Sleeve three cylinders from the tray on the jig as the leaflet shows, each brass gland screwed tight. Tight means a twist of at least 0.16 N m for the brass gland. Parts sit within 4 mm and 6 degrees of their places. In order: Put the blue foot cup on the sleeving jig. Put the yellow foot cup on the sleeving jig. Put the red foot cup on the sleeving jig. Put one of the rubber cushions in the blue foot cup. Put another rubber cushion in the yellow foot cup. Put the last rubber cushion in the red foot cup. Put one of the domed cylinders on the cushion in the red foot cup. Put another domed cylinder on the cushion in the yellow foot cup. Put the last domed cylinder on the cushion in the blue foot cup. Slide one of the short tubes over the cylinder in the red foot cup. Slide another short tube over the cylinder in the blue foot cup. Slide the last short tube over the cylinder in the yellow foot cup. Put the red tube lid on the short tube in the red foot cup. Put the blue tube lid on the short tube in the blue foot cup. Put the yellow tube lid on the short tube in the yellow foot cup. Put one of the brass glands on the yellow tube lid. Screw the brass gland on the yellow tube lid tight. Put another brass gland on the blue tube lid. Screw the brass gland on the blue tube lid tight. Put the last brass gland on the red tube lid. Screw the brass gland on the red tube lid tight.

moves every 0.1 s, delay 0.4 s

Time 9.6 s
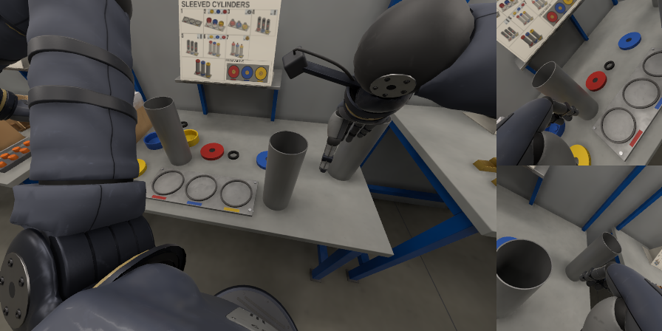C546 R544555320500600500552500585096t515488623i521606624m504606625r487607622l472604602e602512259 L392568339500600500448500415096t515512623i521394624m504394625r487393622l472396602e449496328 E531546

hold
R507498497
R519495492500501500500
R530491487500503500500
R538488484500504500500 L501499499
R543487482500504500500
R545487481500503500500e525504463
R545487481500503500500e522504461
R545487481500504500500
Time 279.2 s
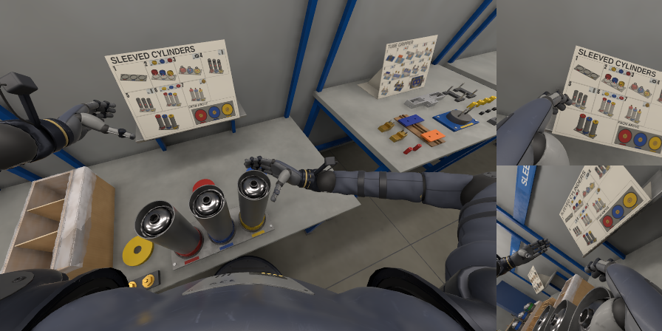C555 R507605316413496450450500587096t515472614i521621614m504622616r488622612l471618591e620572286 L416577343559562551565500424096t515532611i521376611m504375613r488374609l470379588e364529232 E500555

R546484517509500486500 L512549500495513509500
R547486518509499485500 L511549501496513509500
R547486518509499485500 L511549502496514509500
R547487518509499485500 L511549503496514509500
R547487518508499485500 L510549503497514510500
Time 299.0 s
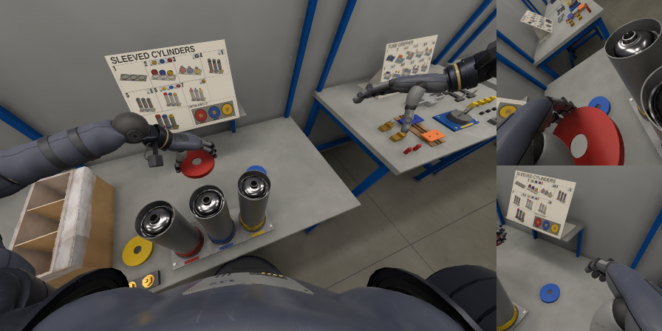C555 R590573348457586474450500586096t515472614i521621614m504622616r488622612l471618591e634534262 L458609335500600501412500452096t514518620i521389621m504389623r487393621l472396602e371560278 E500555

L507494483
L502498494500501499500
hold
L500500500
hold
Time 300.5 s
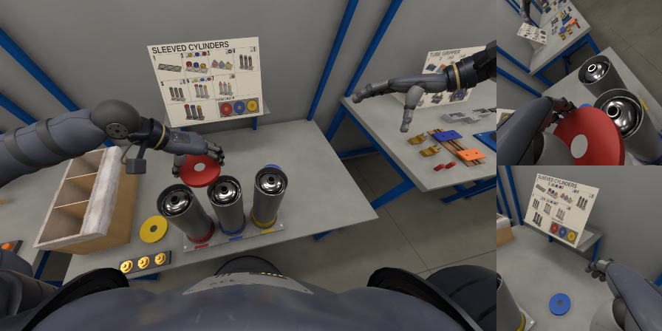C555 R590573348457586474450500586096t515472614i521621614m504622616r488622612l471618591e635534260 L465598320500600500406500465096t516518619i521389621m504389623r487394621l472396602e373557282 E500555

B494500524
R502501501
R503501500 L502500502t497493502m501507502r501504501
L502500501
hold
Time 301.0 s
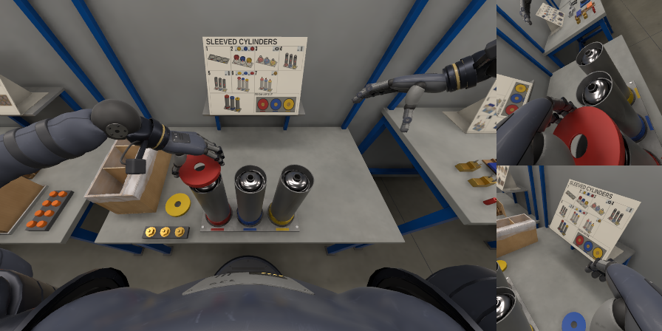C555 R590573349457586474450500586096t515472614i521621614m504622616r488622612l471618591e635534263 L465598321500600501406501465096t516518619i521389621m504389623r487394621l472396602e371557279 E500555

hold
L500506500500500499500
L501513501
L502515501501500499500
L502513501501500498500
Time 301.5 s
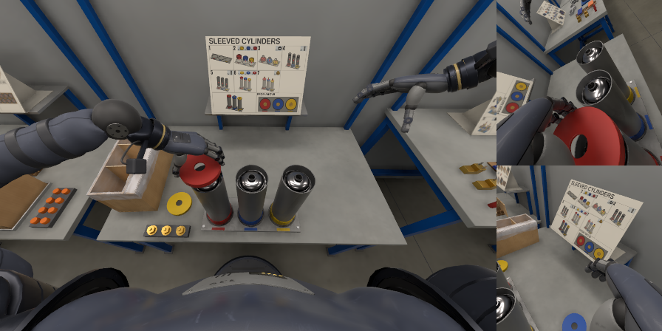C555 R590573348456586474450500586096t515472614i521621614m504622616r488622612l471618591e634534262 L465598321500600500406500465096t515519619i521389621m504389623r488394622l472396602e371557278 E500555

L501511500
L500511500
L500510500
L500509500
L501508500
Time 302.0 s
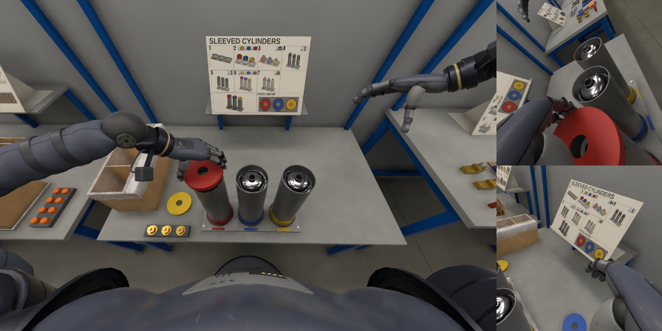C555 R590573348456586474450500586096t515472614i521621614m504622616r488622612l471618591e634534262 L466605321503600501406503465096t515519619i521389621m504389623r488394622l472396602e371560277 E500555

L501507500
L500506499
L499506499
L499506500
L499505500
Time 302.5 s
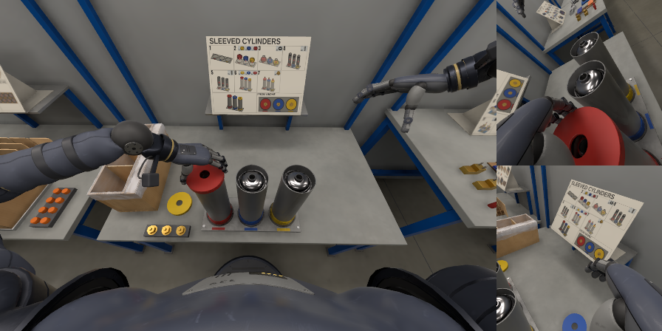C555 R590573348457586474450500586096t515472614i521621614m504622616r488622612l471618591e634534262 L466610321503600501406503465096t515519619i521389621m504389623r488394622l472396602e371561277 E500555

L500503500
Lt499493501i500506502r500505502
hold
hold
Rt501496497i500504497m500504497r500503497l499503497 Lt499495502i500505502m500505501r500504501
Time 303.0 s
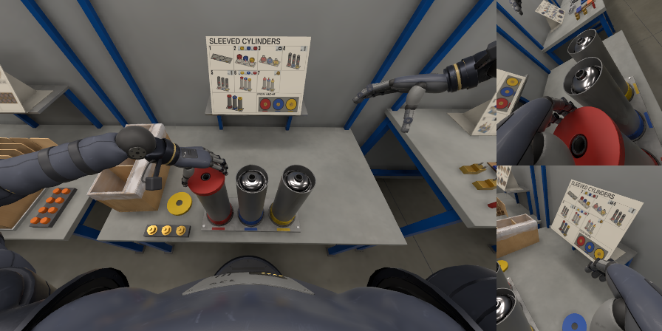C555 R590573348456586474450500586096t515472614i521621614m504622616r488622612l471618591e634534262 L466613321503600501406503465096t515519619i521389621m504389623r488394621l472396602e371563277 E500555

Lt499498501i500502501m500502501r500501500
Ri500503498 Lt500501500i500499500m500499500r500499499l500499499
Lt500502498i500498498m500498498r500497499l500498498
Lt500503498i500497497m500497497r500496498l500496497
Lt501504498i500496497m500496497r500495497l500495497
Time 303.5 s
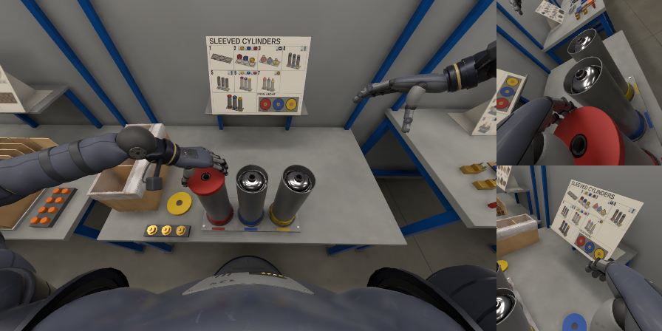C555 R590573348457586474450500586096t515469611i521624612m504625613r488625610l471621589e634534262 L466613321503600501406503465096t516519619i521389621m504389623r487394622l472396602e371563277 E500555

Lt498510494i500489492m500488491r500483488l499488491
Lt498508495i500490493m500489492
Ll500493493
Lt500503497l499495495
R500502500 L500499500l499496496
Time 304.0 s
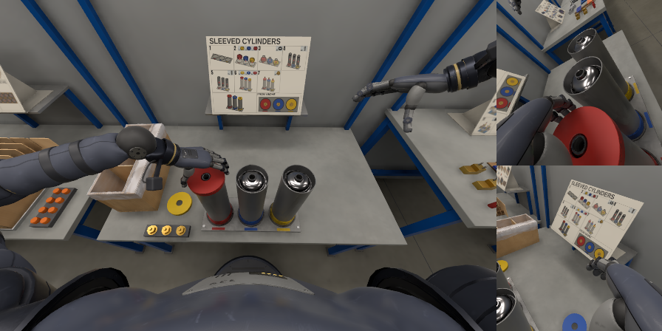C555 R590573348457586474450500586096t515468611i521625612m504626613r488625609l470621588e634534262 L466613321503600501406503465096t516525616i521383617m504383619r487386617l472389597e371563277 E500555

R497512503501500498500 L500490500500500501500t501501499
R494525507502501497500e500508504 L499479500499500503500
R492537509503501496500 L494469499499498502500
R491545511503502495500 L488464499499496501500
R489548511504502494500 L476462498500493500500
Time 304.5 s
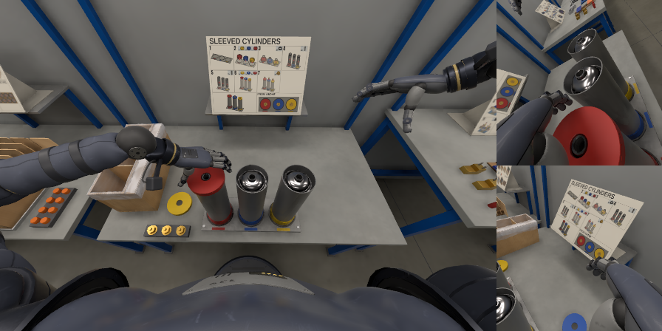C555 R590575349458587475450500586096t515468611i521625612m504626613r488625609l470621588e634534263 L466611321502600501406502465096t515532611i521376611m504375613r487374609l471379589e371562278 E500555

R489550509504502494500 L466462497500491500500
R489550508504503494500 L462463496499491500500
R489551508504503494500 L462463496499491500500
R490552507504503493500 L462463497500491500500
R491552506504504493500e491504520 L462464498500491500500
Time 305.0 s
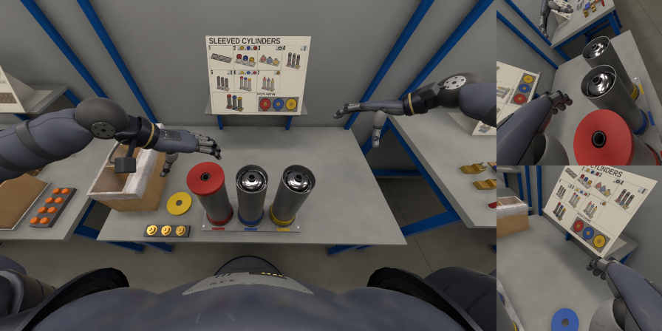C555 R585600355465592481452500588096t515468611i521625612m504626613r488625609l470621588e633538269 L456592320500600501410500456096t515532611i521376611m504375613r487374609l470379588e366554269 E500555

R490552506504504494500 L462464498499491500500
R489552507503503494500 L462464497499491500500
R489552509503502493500 L463465497499491501500
R490551511504501493500 L466467498500492501500
R490550513504499494500 L472475499500493500500
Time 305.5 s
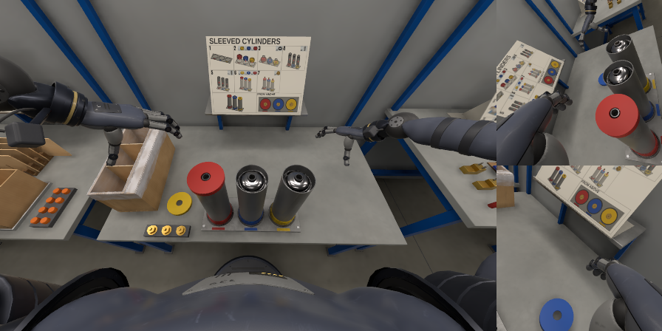C555 R579629359476596489458500591096t515468611i521625612m504626613r488625609l470621588e628543280 L435571319501600501419501441096t515532611i521376611m504375613r487374609l470379588e361547251 E500555

R490550515503498493500 L479483499499494500500
R490549518503497493500 L489492499
R489548521504495494500 L497498500
R490547520504495494500
R492545517504496494500
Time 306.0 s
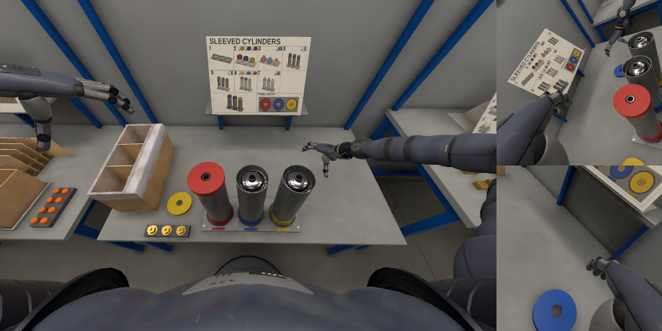C555 R574657365488599494457501590096t515468611i521625612m504626613r488625609l470621588e616554296 L418556317501600500429501430096t515532611i521376611m504375613r487374609l470379588e361545244 E500555

R495539511503498495500
R498530504503499497500
R500516502
hold
hold
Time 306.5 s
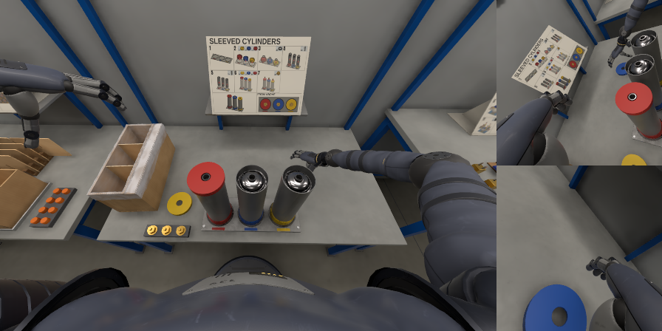C555 R569683374499600498450501587096t515468611i521625612m504626613r488625609l470621588e602579301 L417555317500600500429500429096t515532611i521376611m504375613r487374609l470379588e361545244 E500555

hold
R500500500
hold
R499504499
R499511499502500501500
R500516499
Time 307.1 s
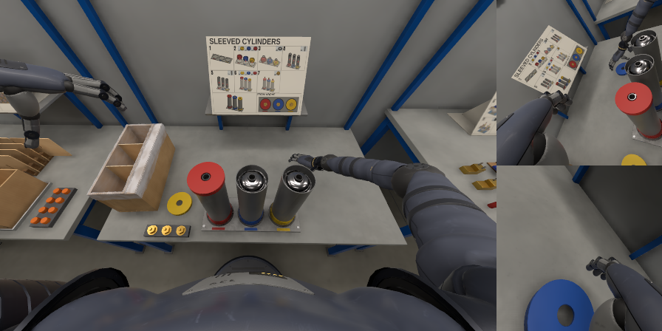C555 R569687375500600500450500587096t515468611i521625612m504626613r488625609l470621588e600584300 L417555317500600500429500429096t515532611i521376611m504375613r487374609l470379588e361545244 E500555

R500517499
R499515500501500500500
R500513499
R500508499
hold
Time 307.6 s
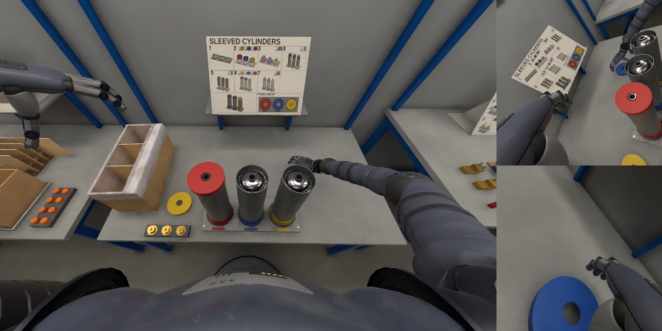C555 R569693375499600502450498587096t515468611i521625612m504626613r488625609l470621588e596592297 L417555317500600500429500429096t515532611i521376611m504375613r487374609l470379588e361545244 E500555

hold
hold
Rt500505503i500494504m500494504r500496504l501497503
R500500500
Ri500494504m500495504r500496504l501497503
Ri500496503m500495503r500494504l501497503
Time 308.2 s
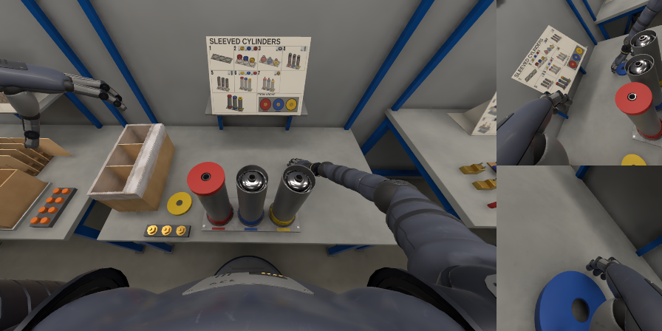C555 R569696375499600503450497587096t515468611i521625612m504626613r488625609l470621588e594596296 L417555317500600500429500429096t515532611i521376611m504375613r487374609l470379588e361545244 E500555

R500500500i500496503m500495504r500494504
Rt500499500i500496503m500495503r500494504l500497503
Rt500495497i500495503m500496503r500495503l500496503
Ri500495503m500495503r500495503l500496504
Ri500495503m500495503r500495503l500496504
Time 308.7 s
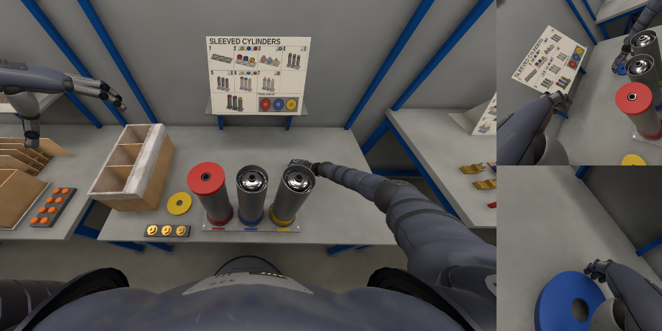C555 R569696375499600503450497587096t516473613i521618617m504618618r488619614l472617592e594596296 L417555317500600500429500429096t515532611i521376611m504375613r487374609l470379588e361545244 E500555

Ri500501500m500495503r500495503l500496503
Rm500495503r500495503l500496503
Rm500495502r500495502l500493505
Rt499502501i500496502m500499500
Rt499505503i500493503m500499499r500498500
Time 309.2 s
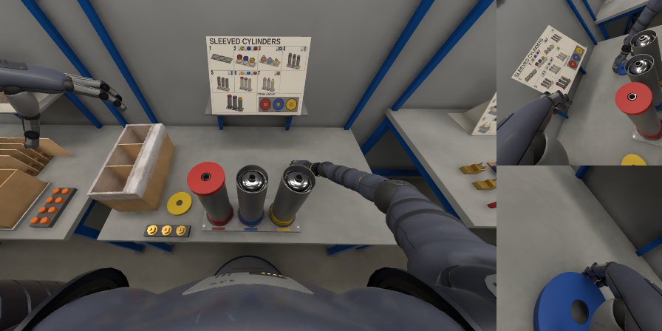C555 R569696375499600503450497587096t516468611i521611621m504610623r488610620l472610598e593596296 L417555317500600500429500429096t515532611i521376611m504375613r487374609l470379588e361545244 E500555

Rt500509506i500491504m500498500
Rt500510506i500492503r500499500
Rt501510505i500493503m500496502r500498500l500499501
Rt500510504i500491503m500494501r500496500l500497502
Ri499490503m500493501r500496500
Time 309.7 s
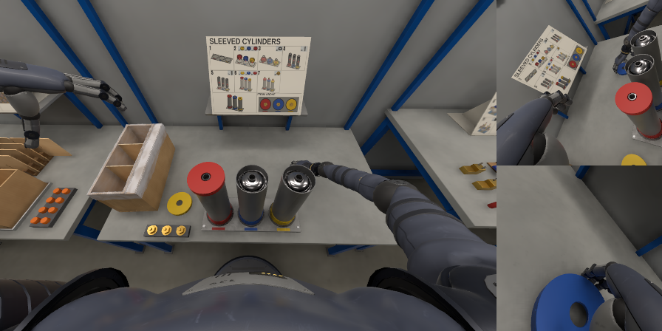C555 R569697375499600503450497587096t514472613i521609622m504607624r488605622l472603603e593596296 L417555317500600500429500429096t515532611i521376611m504375613r487374609l470379588e361545244 E500555

Rt499508503i499488504m500492501r500497500
hold
hold
hold
R500499500498500500500
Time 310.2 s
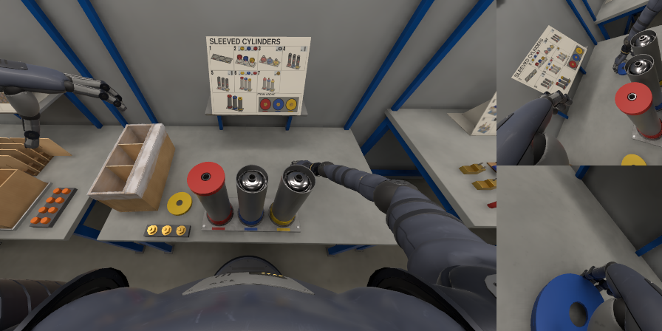C555 R569696375499600503450497587096t516477617i521607623m504606625r488602622l472599605e594596296 L417555317500600500429500429096t515532611i521376611m504375613r487374609l470379588e361545244 E500555

R500497500497499499500
R500495501t497508502m501494500
R500492500499499499500
R501490500500499499500
R501489500500498500500
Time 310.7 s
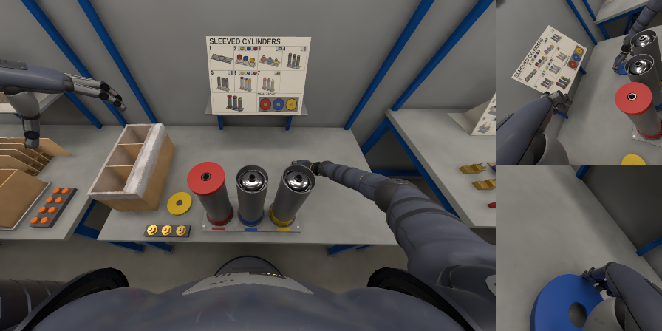C555 R569696375499600501449499586096t516477617i521607624m503605625r488601622l472599605e594595297 L417555317500600500429500429096t515532611i521376611m504375613r487374609l470379588e361545244 E500555

R500486500500497500500
R499483500500497500500t497507502i500489503r500497501
R500479500500496500500
R500474500500494500500
R501463500500492500500
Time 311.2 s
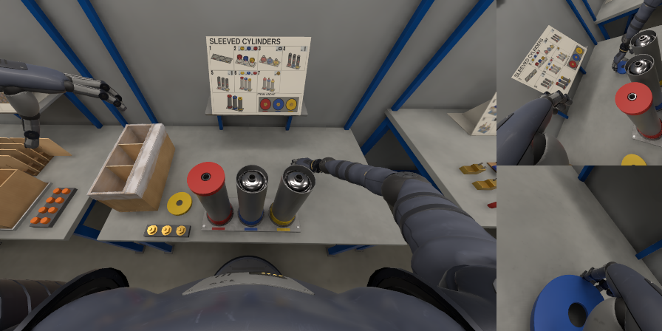C555 R569690375500600500446500584096t515477617i521607624m504605625r488602621l472599605e598589298 L417555317500600500429500429096t515532611i521376611m504375613r487374609l470379588e361545244 E500555

R501452500500489500500
R500447500499488500500t497506501m500493501e521470495
R500447499499488501500e519473494
R499447499500488501500e516474495
R498447499500487500500
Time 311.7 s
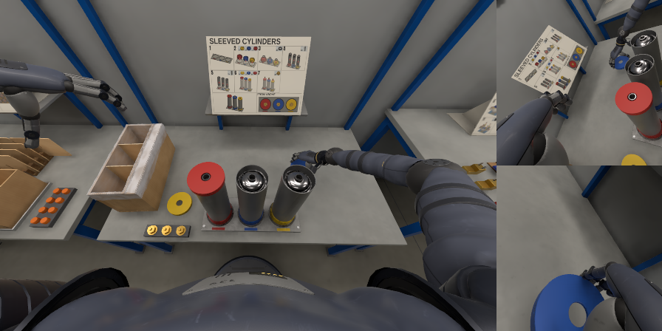C555 R569672375500600501436500576096t515477617i522607624m504606625r488602622l472599605e607575299 L417555317500600500429500429096t515532611i521376611m504375613r487374609l470379588e361545244 E500555

R497447499499486500500
R496448497499485500500t497504501i499488504m500492501r501497501
R493449495499484500500
R490451493499484501500
R484455490500483501500
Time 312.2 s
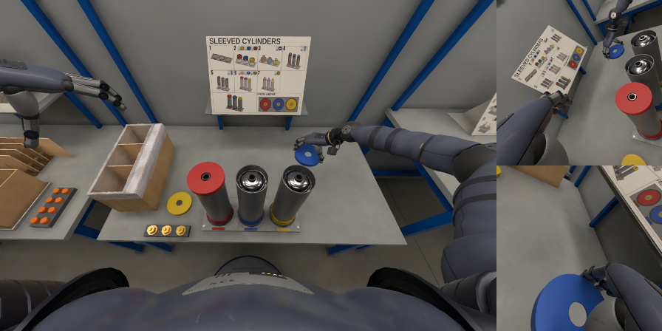C555 R568646374500600501421500561096t515478617i522607624m504606625r487602622l472599605e614563296 L417555317500600500429500429096t515532611i521376611m504375613r487374609l470379588e361545244 E500555

R480461486500482500500
R474466482499482500500
R469470478499482500500
R466473475500482500500
R463476473500483500500
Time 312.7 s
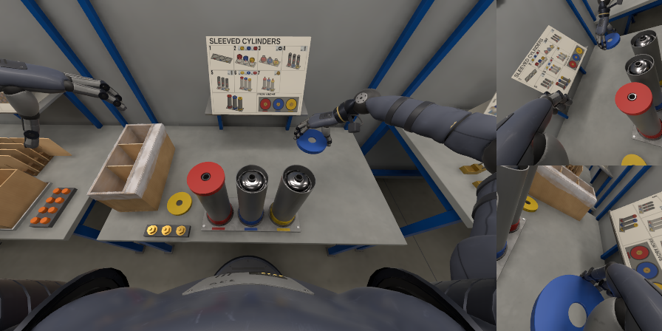C555 R561618369500600501405500530096t515477617i522607624m504606625r488602622l472599605e617551295 L417555317500600500429500429096t515532611i521376611m504375613r487374609l470379588e361545244 E500555

R462478471499484500500
R462480471499484501500t499505502i498488504r501498500
R461482471499484501500
R461484470500484500500e486490512
R461487468500484500500e484490513
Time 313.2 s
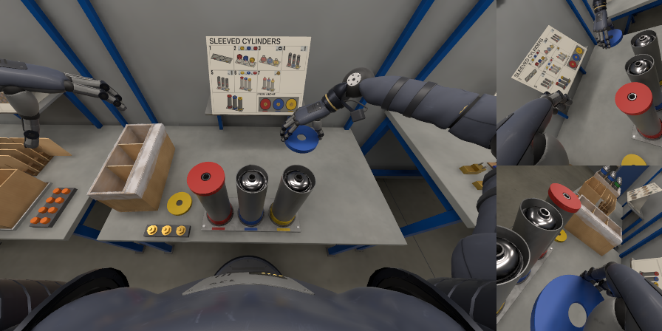C555 R544604357500600501400500500096t515477617i522607624m504605625r488602622l472599605e616546297 L417555317500600500429500429096t515532611i521376611m504375613r487374609l470379588e361545244 E500555

R461490466500483500500i499491503m501496501r500498500e482493514
R462495465500483500500e480497515
R464501465499483500500e477498516
R467508467499483501500e476503516
R472514471500484501500
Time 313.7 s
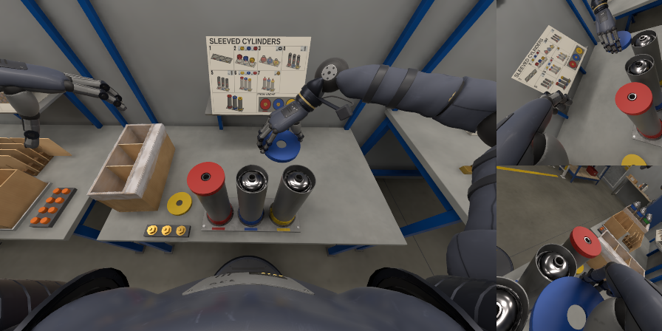C555 R520595337500600501406500465096t515476617i521605625m503604626r488600622l472599605e606540305 L417555317500600500429500429096t515532611i521376611m504375613r487374609l470379588e361545244 E500555

R483520481500488500500
R493523492500492500500
R499515498500495501500
hold
hold
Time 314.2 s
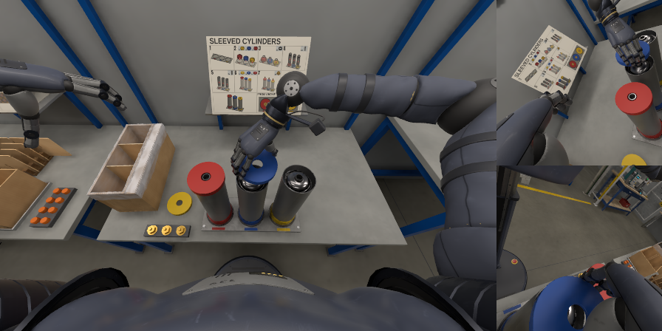C555 R504601321500600500421500439096t515476617i521605625m504604626r488600622l472599605e595543313 L417555317500600500429500429096t515532611i521376611m504375613r487374609l470379588e361545244 E500555

hold
R496501498496501499500
R494503496494500498500
R496506497496500498500
R499508499
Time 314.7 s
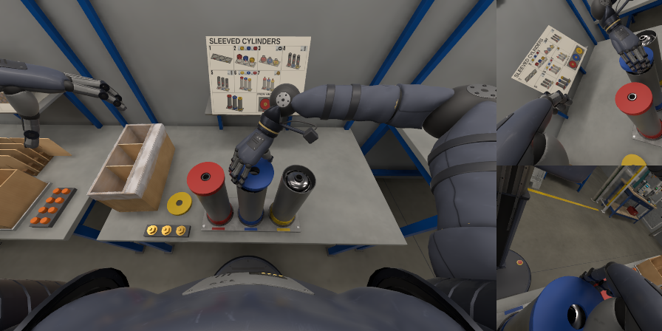C555 R504605321499600500423500436096t515476617i521605625m504604626r488600622l472599605e593545313 L417555317500600500429500429096t515532611i521376611m504375613r487374609l470379588e361545244 E500555

R500509500
R501508500
R500507500
R500506500
R500506500
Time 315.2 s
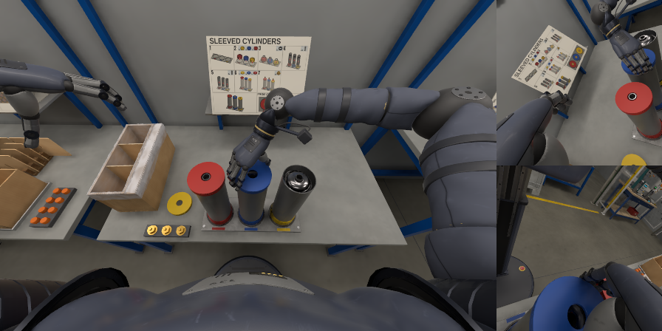C555 R502608320502600494423498436096t515476617i521605625m504604626r488600622l472599605e591547315 L417555317500600500429500429096t515532611i521376611m504375613r487374609l470379588e361545244 E500555

R500506500
hold
hold
hold
Rt498506502i500494502m500497500r499498501
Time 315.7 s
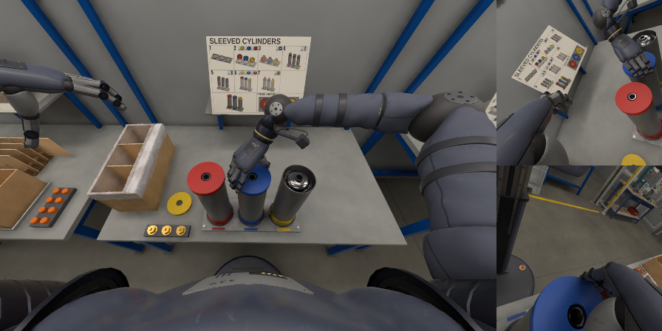C555 R502612320502600494423498436096t515476617i521605625m504604626r488600622l472599605e590549315 L417555317500600500429500429096t515532611i521376611m504375613r487374609l470379588e361545244 E500555

Rt499502501i500498501m500499500r500499500l500501500
Rt500499499i500501500m500501500r500501500
Rt497498498i500502499m500502499r501502500l500502499
Rt501497498i500504498m500504499r500504500l500503499
Rt499496497i500504498m500504498r500505500l500503498
Rt501492493i500516490m500515491r500516492l501512492
Rt501493494i500513491m500512491r500519488l499517487
Rt501497498i500512491m500511492
